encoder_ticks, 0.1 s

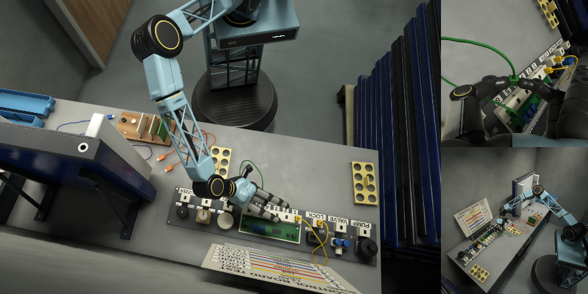R joints 46 68 46 84 1 52 -58, 800 -43 96, 4 71 -71, 77 43 47, 13, tips 0 -20 158, 30 120 162, 0 16 160, -30 126 155. Torso joints 466. Base. Camera 993 -209 1140, -36 3 -93, 15 99 -3
2570,2820,2574,2999,2061,2638,1392,13,0,-20,158,30,120,162,0,16,160,-30,126,155,466,0,0,2048

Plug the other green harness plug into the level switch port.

2599,2826,2559,2980,2132,2653,1490,0,0,-2,147,30,121,161,0,-13,140,-30,126,155,466,0,0,2048
